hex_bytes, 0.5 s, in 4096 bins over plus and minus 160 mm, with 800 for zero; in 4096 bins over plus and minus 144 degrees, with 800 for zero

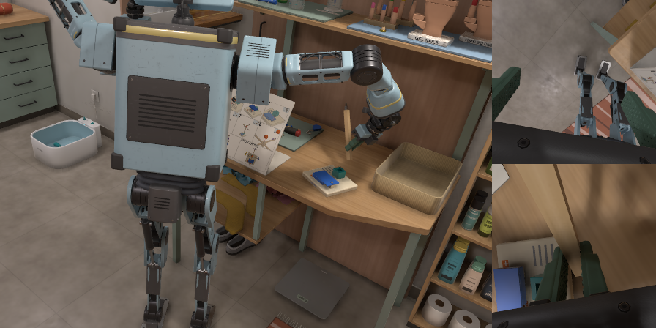R 480 793 1456, -43 86 28, 81 23 55, 15. L -397 543 1710, 0 100 0, 99 0 -10, 110. Base. Camera 900, 4 53 85, 100 -8 0

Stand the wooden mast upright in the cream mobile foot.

7006B675D7C189C7DEFFE800800800800800800000800800800
